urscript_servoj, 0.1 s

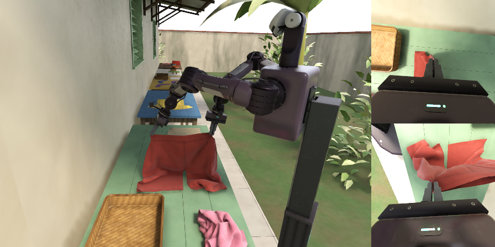R joints 108 33 -120 118 -58 -3 42, 427 -85 1113, 13 12 -98, 75 64 18, 4. L joints 97 1 -126 52 -67 -4 5, 689 135 1111, 38 33 -86, 65 -76 -1, 2. Torso joints 937. Base. Camera -169 1011 1625, 55 -76 -35, -81 -59 3
servoj([1.8910, 0.5695, -2.0940, 2.0642, -1.0042, -0.0453, 0.7372]) # right
rq_move(246) # right
servoj([1.6903, 0.0182, -2.1937, 0.9110, -1.1765, -0.0688, 0.0805]) # left
rq_move(251) # left
set_torso([0.937])
set_base([0.000, 0.000, 0.0000])

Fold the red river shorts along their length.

servoj([1.8717, 0.5679, -2.1107, 2.0405, -0.9910, -0.0542, 0.7133]) # right
rq_move(255) # right
servoj([1.6383, 0.0031, -2.1505, 0.8381, -1.1815, -0.0976, 0.0314]) # left
rq_move(247) # left
set_torso([0.935])
